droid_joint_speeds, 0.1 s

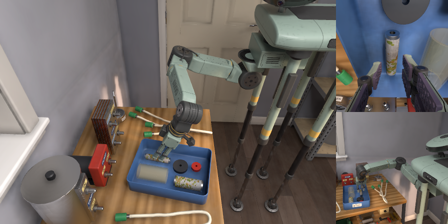R joints -7 109 -90 95 -95 96 -72, 622 420 62, 41 -6 -91, 14 99 0, 35. Torso joints 612. Base. Camera 548 996 774, 6 -75 -66, -100 -7 -1

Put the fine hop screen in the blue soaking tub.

[-0.07, 0.38, 0.14, -0.13, 0.08, 0.24, -0.12, 0.42, -0.001, 0.000, 0.000, 0.00]
